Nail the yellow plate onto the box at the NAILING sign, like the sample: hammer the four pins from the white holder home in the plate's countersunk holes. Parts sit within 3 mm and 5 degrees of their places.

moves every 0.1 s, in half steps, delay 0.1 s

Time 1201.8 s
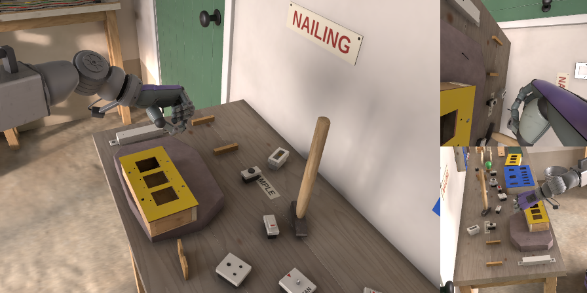C538 R485614403565564459554500584000t517543602i521552602m507534581r492530573l483531565e424576379

Re500502500
hold
Re500502500
Re500504500
Re500506500
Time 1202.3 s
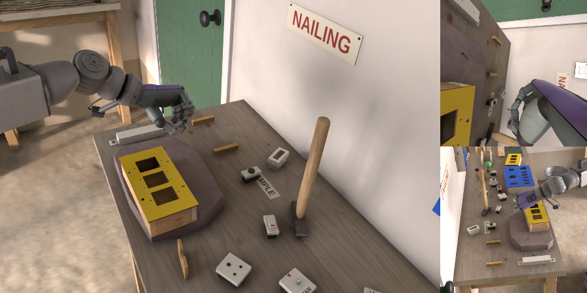C538 R485614403564564459554500584000t517543602i521552602m507534581r492530573l483531565e424577379

Re500504500
Re500504500
Re500506500
Re499508497
Re500506500
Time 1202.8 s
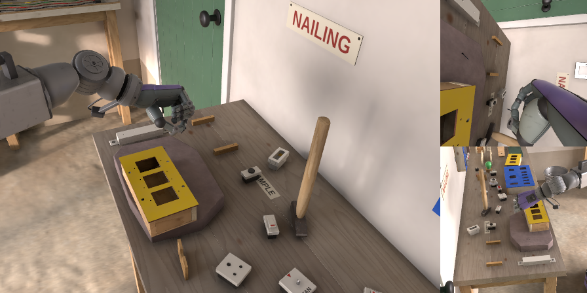C538 R485614403564564459554500584000t517543602i521552602m507534581r492530573l483531565e424578379

R499496497e500508500
Re500506500
Re500508500
Re500508500
Re500508500
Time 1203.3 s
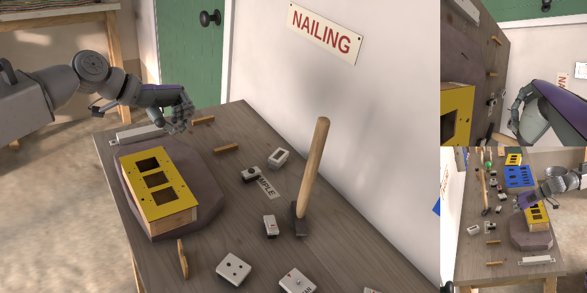C538 R485614403564564459554500584000t517543602i521552602m507534581r492530573l483531565e424580379

Re500508500
Re500510500
Re500510500
R501498498e500508500
Re501508503
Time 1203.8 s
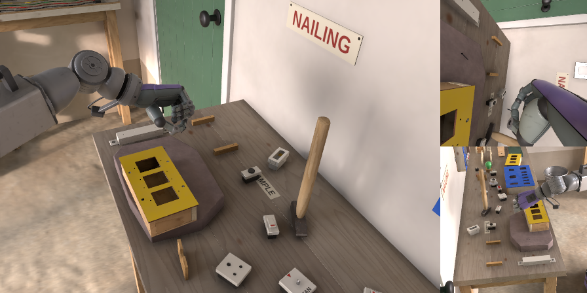C538 R485614403564564459554500584000t517543602i521552602m507534581r492530573l483531565e424582379

hold
Re498506499
R499498497501500498500e498506499
hold
Re500504500
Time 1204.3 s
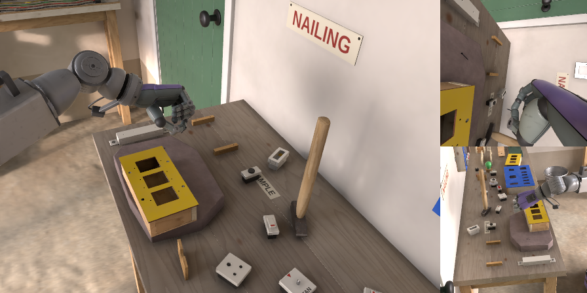C538 R485614403564564459554500584000t517543602i521552602m507534581r492530573l483531565e425583380

Re500502500
R499500497e500504500
hold
hold
hold
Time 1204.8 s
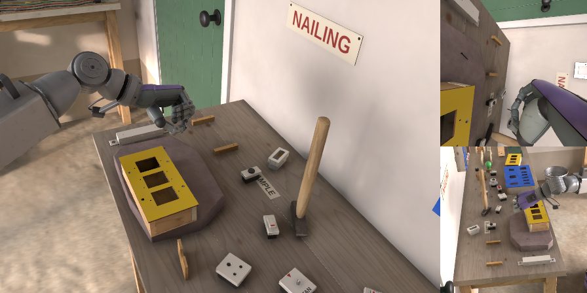C538 R485614403565564459554500584000t517543602i521552602m507534581r492530573l483531565e425584380

hold
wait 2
R494500494499502494500
R489500491498506484500
R483502486498508474500
R479502484495510468500
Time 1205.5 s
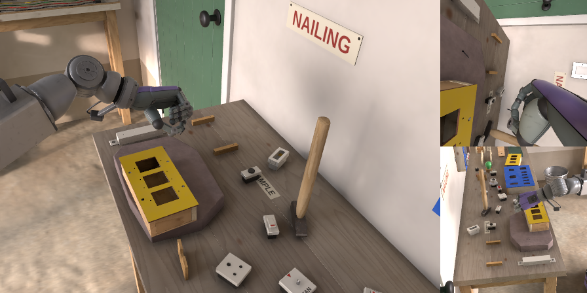C538 R484614402568559457556497583000t517543602i521552602m507534581r492530573l483531565e423586380

R479502481494512465500
R479502481494512465500
R479502481494512465500
R477502480495512463500
R479504481495512463500
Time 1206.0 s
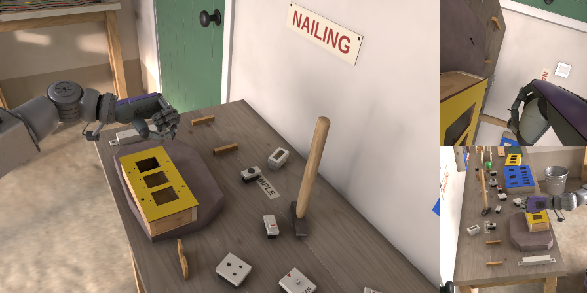C538 R479614398577536447561483578000t517543602i521552602m507534581r492530573l483531565e412598380

R480508482494510465500
R486516488495508475500
R494526491497504486500
R499532494
R499532497
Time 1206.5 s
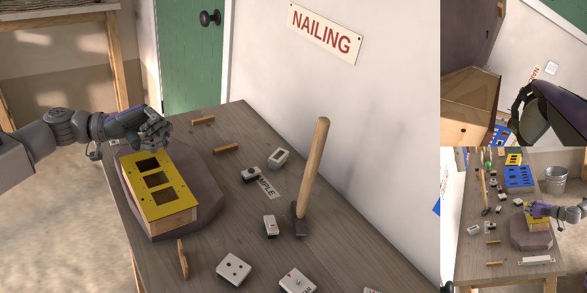C538 R476617395579517442561473575000t517543602i521552602m507534581r492530573l483531565e406612380

R499528497
R499522497
hold
R499504497
hold
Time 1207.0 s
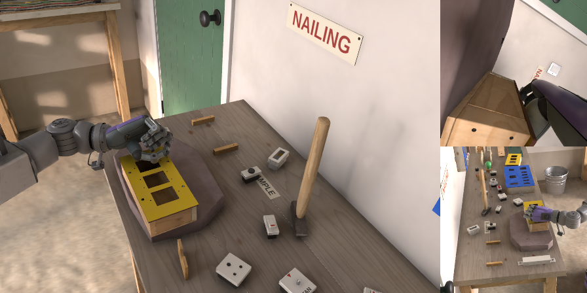C538 R476623395579517442561473575000t517543602i521552602m507534581r492530573l483531565e406618380

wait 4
R501500498
hold
R501502498
R501500498
R501500498
hold
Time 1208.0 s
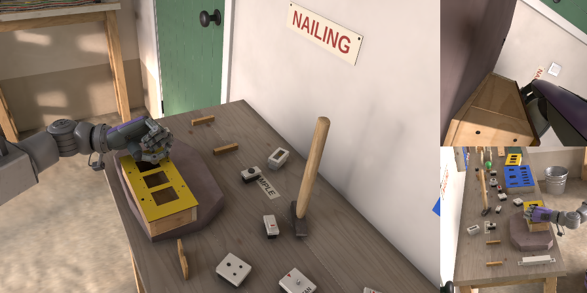C538 R476624395579517442561473575000t517543602i521552602m507534581r492530573l483531565e406618380

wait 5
R499500497
R499502497e499504504
R501504498
hold
hold
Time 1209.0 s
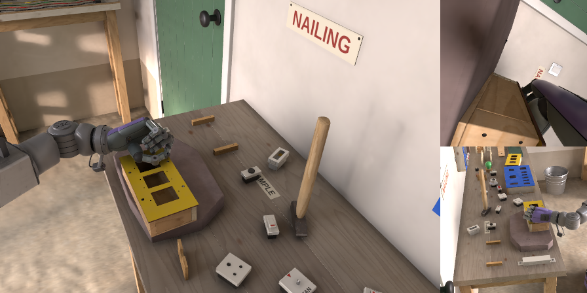C538 R476625395579517442561473575000t517543602i521552602m507534581r492530573l483531565e406619381

hold
hold
R499500497
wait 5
R498500499e501502503
hold
hold
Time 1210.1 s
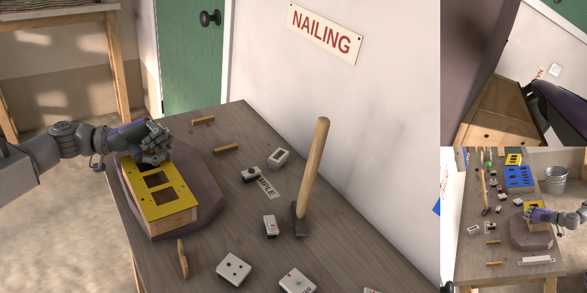C538 R476625395579517442561473575000t517543602i521552602m507534581r492530573l483531565e406619381

hold
hold
hold
R499500497
hold
hold
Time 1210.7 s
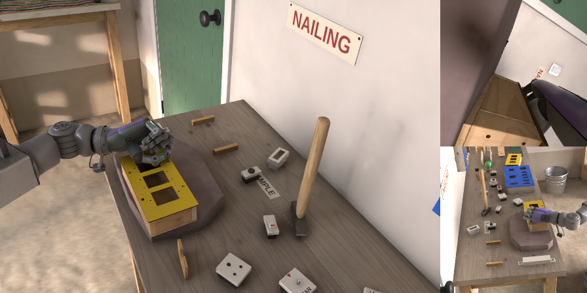C538 R476625395579517442561473575000t517543602i521552602m507534581r492530573l483531565e406620381

hold
R501500498
hold
hold
hold
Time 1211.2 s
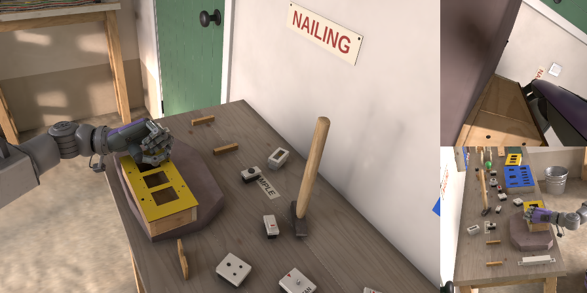C538 R476625395579517442561473575000t517543602i521552602m507534581r492530573l483531565e406620381

R499500497
hold
R499502497e501504503
hold
hold
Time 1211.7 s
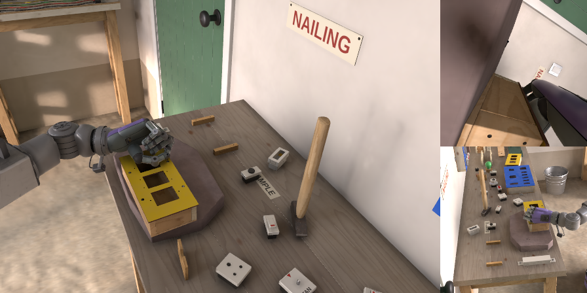C538 R476626395579517442561473575000t516543602i521552602m507534581r492530573l483531565e406620381

R501500498
hold
hold
hold
hold
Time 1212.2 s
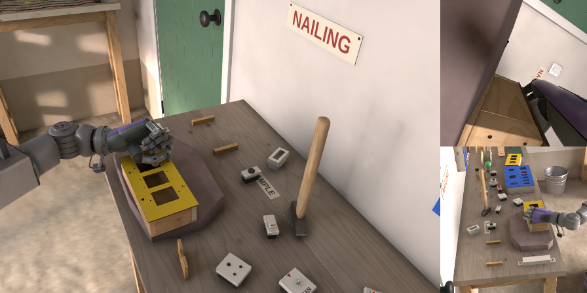C538 R476626395579517442561473575000t516543602i521552602m507534581r492530573l483531565e406620381

R499498497
hold
hold
R501498498
hold
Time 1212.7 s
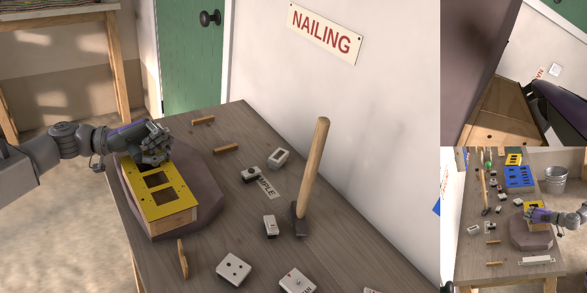C538 R476626395579517442561473575000t516543602i521552602m507534581r492530573l483531565e406620381

R501496498m500499499r500499498l501500500
Rm500499498l501500499
Rr500499497
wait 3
Re499498504
R499496497
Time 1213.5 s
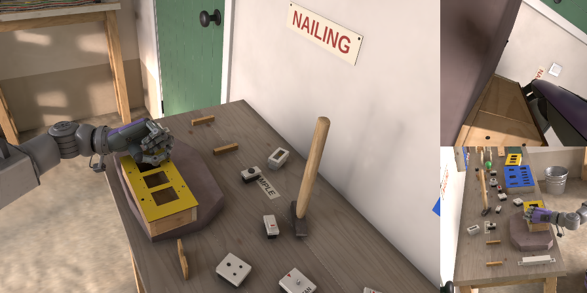C538 R476625395579517442561473575000t516543602i521552602m507533579r492530571l483531563e406620381

hold
hold
hold
R499496497
R499494497
R499492497
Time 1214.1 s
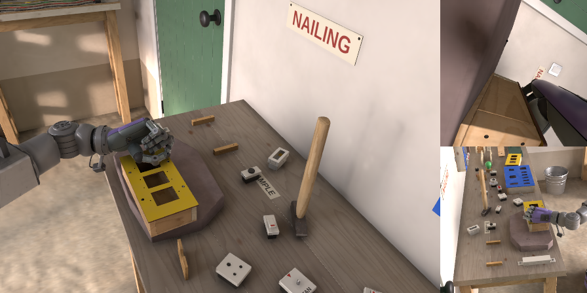C538 R476625395579517442561473575000t516543602i521552602m507533579r492530571l483531563e406619381

hold
hold
hold
Rm499498503
Rm499501506
Rm499501507
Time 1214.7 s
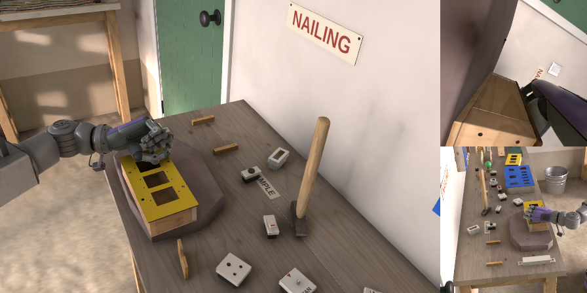C538 R476624395579517442561473575000t516543602i521552602m506533580r492530571l483531563e406619380

Rm500502507
Rm500501505
Rm500501505
Rm500500505
hold
hold
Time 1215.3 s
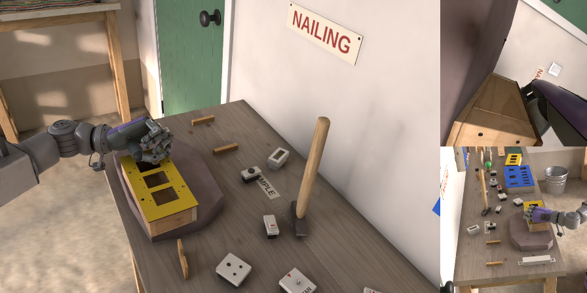C538 R476624395579517442561473575000t517543602i521552602m506534589r492530571l483531563e406619380

Rm500501505
hold
Rm500502505
Rm500502506
hold
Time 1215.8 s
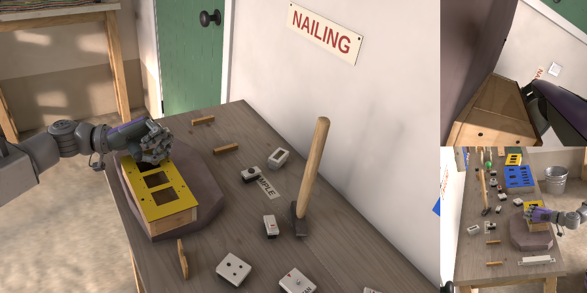C538 R476624395579517442561473575000t517543603i521552602m506533590r492530571l483531563e406619380

hold
Rm500502506
hold
hold
hold
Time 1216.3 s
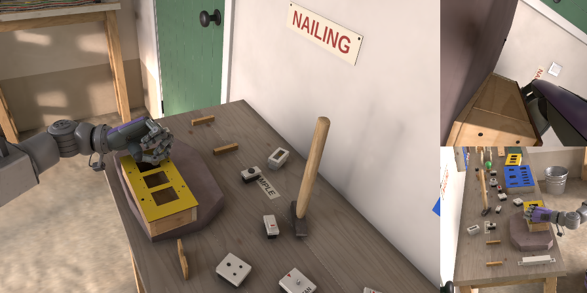C538 R476624395579517442561473575000t518542603i521552602m506533592r492530571l483531563e406619380

Rm500503506
hold
Rm500503506
hold
hold
Rm500503506
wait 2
Rm499503506
hold
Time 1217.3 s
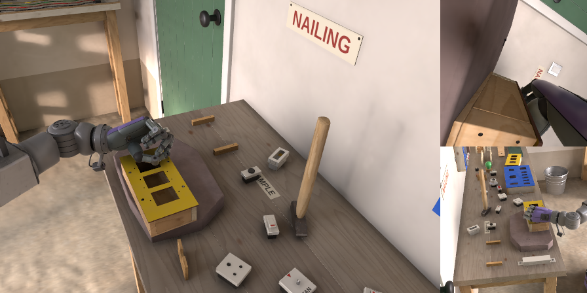C538 R476624395579517442561473575000t518542603i521552602m506534596r492530571l483531563e406619380

Rm500503506
Rm500503506
hold
Rm500503505
hold
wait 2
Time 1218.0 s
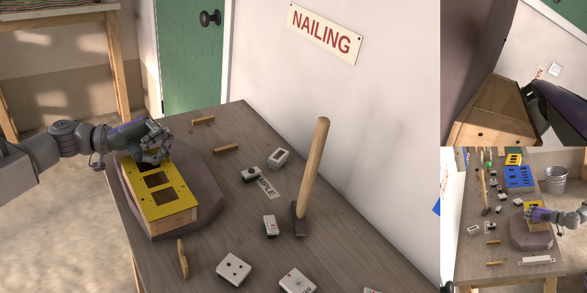C538 R476624395579517442561473575000t518543603i521552602m506535602r492530571l483531563e406619380

Rm500504505l501498502
hold
hold
Rm499503505l501500502
hold
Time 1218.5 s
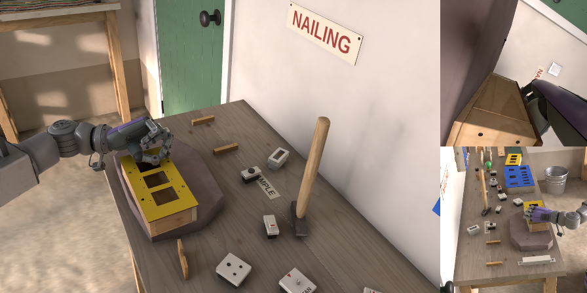C538 R476624395579517442561473575000t518543603i521552602m506538606r492529571l483529564e406619380

Rm499503504
hold
hold
hold
hold
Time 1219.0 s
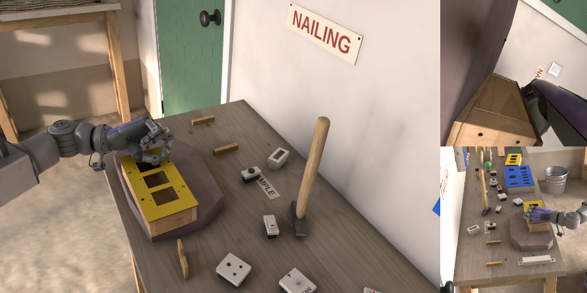C538 R476624395579517442561473575000t518543603i521552602m505541610r492529571l483529565e406619380

hold
hold
hold
hold
hold
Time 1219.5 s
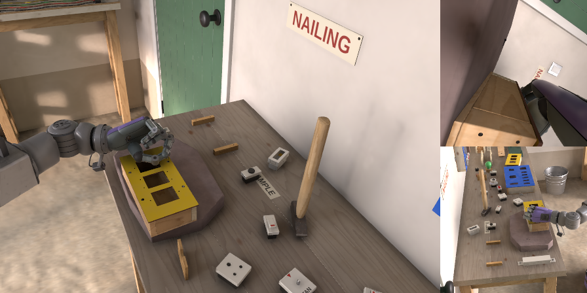C538 R476624395579517442561473575000t518543603i521552602m505541610r492529571l483529565e406619380

hold
hold
hold
R499494497e499494504
R499482497e501482503
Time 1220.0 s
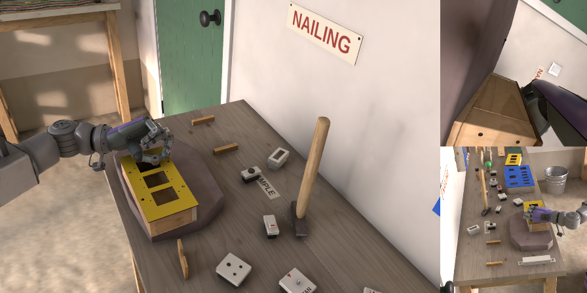C538 R476624395579517442561473575000t518542603i521552602m505541610r492529571l483529565e406619380

R499464497e501466503
R500450500e501454503
R500446500e501450503
R499452497e501454503
R499470497e499470502
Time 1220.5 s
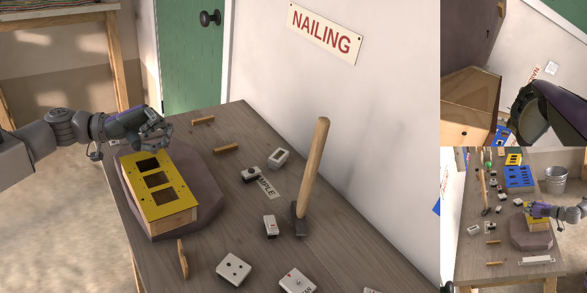C538 R476616395579517442561473575000t518542603i521552602m505541610r492529571l483529565e406610381

R499486497
hold
hold
hold
hold
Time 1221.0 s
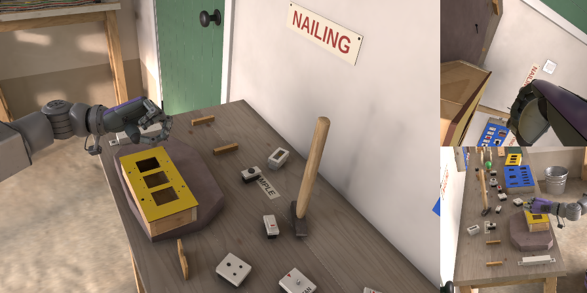C538 R476612395579517442561473575000t518542603i521552602m505541610r492529571l483529565e406606381

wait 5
R499496497496500502500
R501496498489498505500
R501494498482496510500
R499494497476496511500
R499494497479496510500
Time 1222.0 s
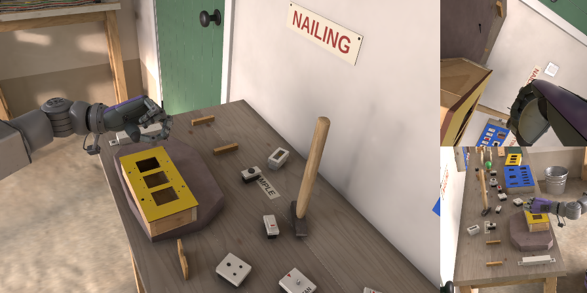C538 R476612395579516441561480577000t518542603i521552602m505541610r492529571l483529565e406605380

R499494497486496507500
R501496498492498504500
hold
hold
hold
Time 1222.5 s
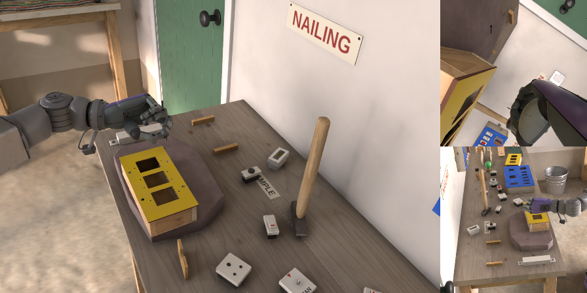C538 R477611395580513442560493580000t518542603i521552602m505541610r492529571l483529565e407602380

hold
R499508497e498510499
R499524497e498526499
R499540497e500542500
R499548497e500550500
R499546497e500550500
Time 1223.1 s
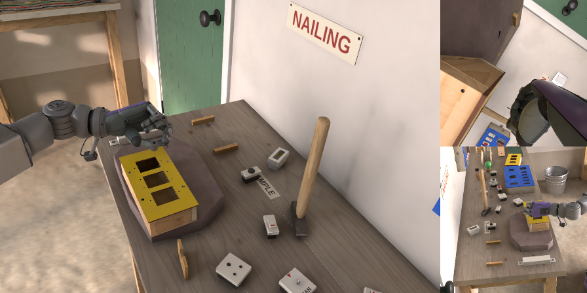C538 R476617395580513442560493580000t518542603i521552602m505541610r492529571l483529565e407607380

R499536497e500540500
R499518497
hold
hold
hold
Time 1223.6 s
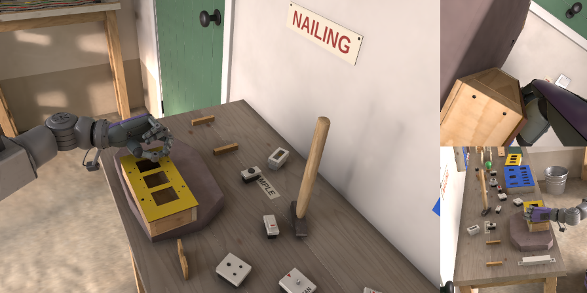C538 R476623395580513442560493580000t518542603i521552602m505541610r492529571l483529565e407614380

hold
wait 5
Rm500501502
hold
hold
Rm500501501
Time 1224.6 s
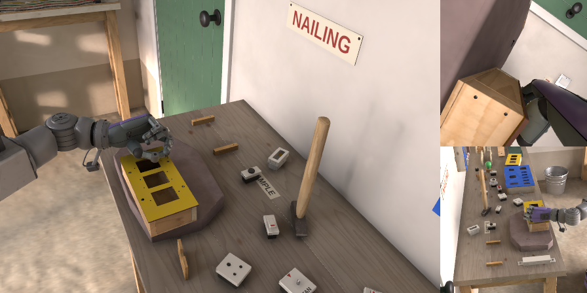C538 R476623395580513442560493580000t518542603i521552602m505542612r492529571l483529565e407614380

hold
hold
hold
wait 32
R501502498
R501508498e500510500
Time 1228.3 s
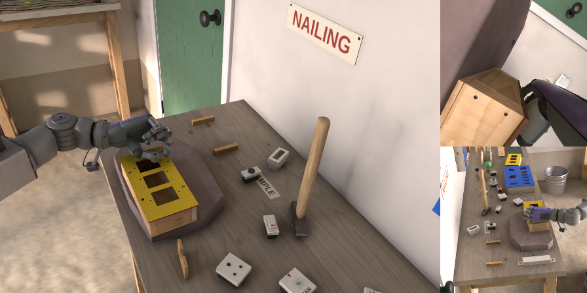C538 R476623395580513442560493580000t518542603i521552602m505542613r492529571l483529565e407614380

R499510497
R498506499
hold
hold
hold
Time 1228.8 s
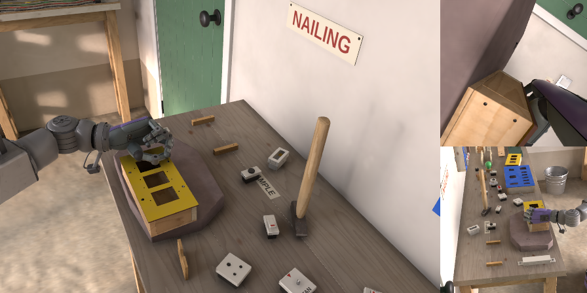C538 R476625395580513441560493580000t518542603i521552602m505542613r492529571l483529565e407616380

hold
R499500497
hold
Re500502500
hold
hold
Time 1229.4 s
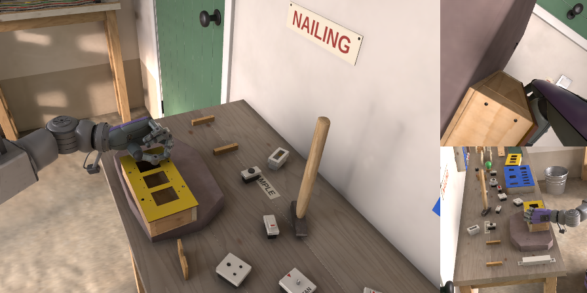C538 R476625395580513442560493580000t517543603i521552602m505542613r492529571l483529565e407616380

hold
hold
hold
R501500498
hold
R499500497
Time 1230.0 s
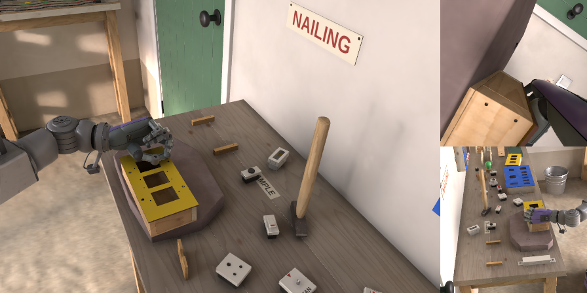C538 R476625395580513442560493580000t517543603i521552602m505542613r492529571l483529565e407616380

R499500497
hold
hold
hold
hold
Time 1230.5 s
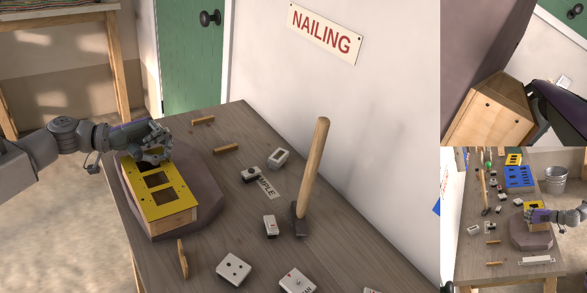C538 R476625395580513442560493580000t517543603i521552602m505542613r492529571l483529565e407617380

R499500497e499502502
hold
hold
R501500498
hold
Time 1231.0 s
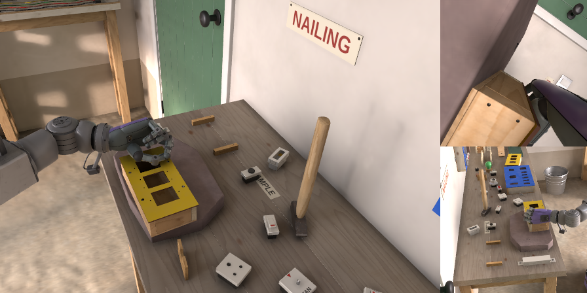C538 R476626395580513441560493580000t517543603i521552602m505542613r492529571l483529565e407617380

hold
hold
Re500502500
hold
R499502497
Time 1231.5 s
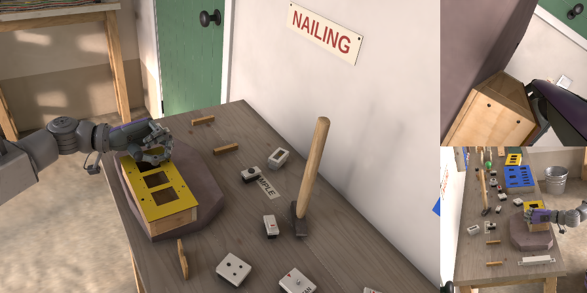C538 R476626395580513442560493580000t517543603i521552602m505543613r492529571l483529565e407617380

Rm500499499
hold
R501500498
Rm500498499
hold
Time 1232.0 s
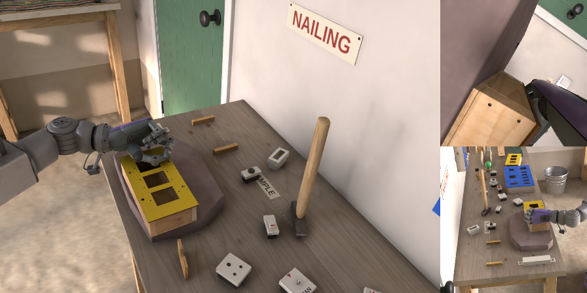C538 R476626395580513442560492580000t517542603i521552602m505542612r492529571l483529565e407617380

hold
hold
R500502500m500501500
Rm500502501
hold
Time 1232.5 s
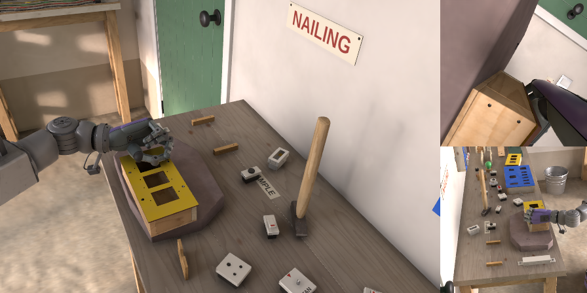C538 R476626395580513441560493580000t517542603i521552602m505542613r492529571l483529565e407617380

R499502497
hold
Rm500499499
R501502498
hold
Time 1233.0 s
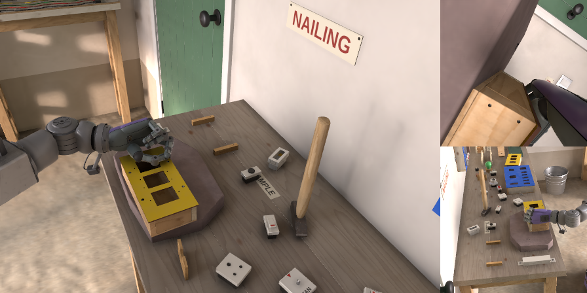C538 R476626395580513442560492580000t517543603i521552602m505543613r492529571l483529565e407617380

R501500498
R501498498
hold
hold
R499498497
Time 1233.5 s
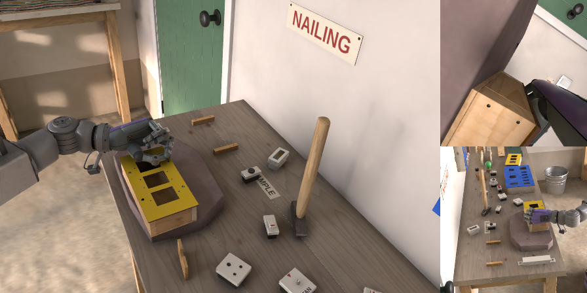C538 R476626395580513442560493580000t517542603i521552602m505543613r492529571l483529565e407617380

hold
R499496497
hold
hold
hold
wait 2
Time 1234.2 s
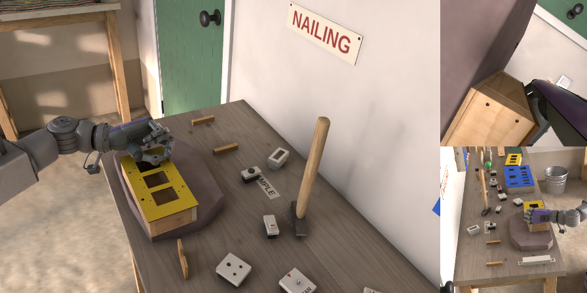C538 R476625395580513442560493580000t517542603i521552602m505543613r492529571l483529565e407617380

R499496497
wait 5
R501496498e500498500
hold
hold
hold
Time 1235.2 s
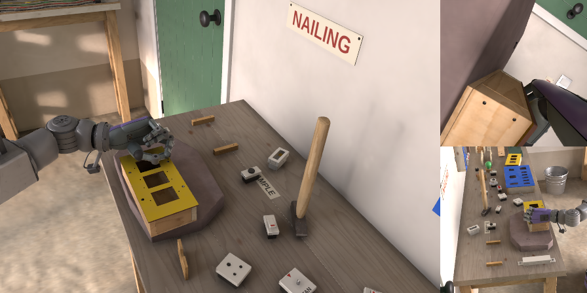C538 R477625395580513441560493580000t517542603i521552602m505543613r492529571l483529565e407616380

hold
hold
R498496499
R498494499e500496500
hold
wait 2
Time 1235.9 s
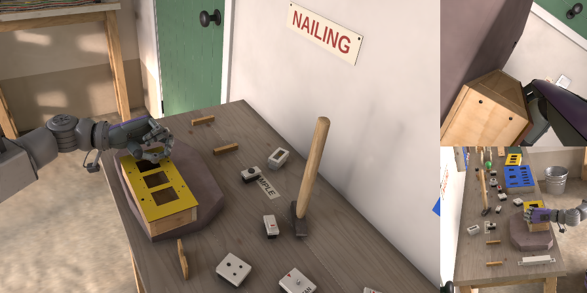C538 R476624395580513442560493580000t517542603i521552602m505543613r492529571l483529565e407616380

hold
Rm500494494
Rm501492493
Rm502491492
Rm502493492
Rm501497496
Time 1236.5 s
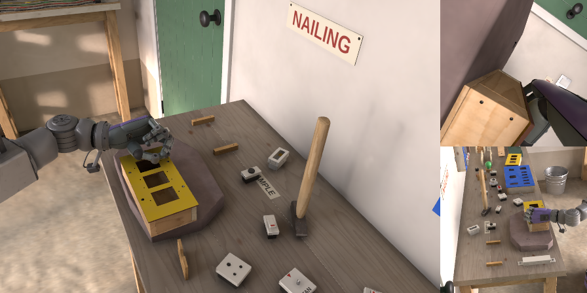C538 R476624395580513442560493580000t518542603i521552602m506537607r492529571l483529565e407616380

Rm499501500
Rm499502501
Rm499502501
Rm500501501
Rm500502502
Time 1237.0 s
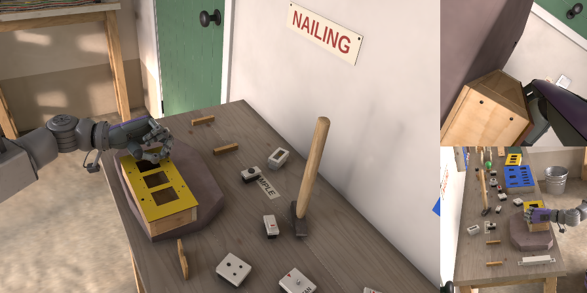C538 R476624395580513442560493580000t518542603i521552602m505538607r492529571l483529565e407616380

Rm500502503
Rm500503504
Rm500504504
hold
Rm499505504
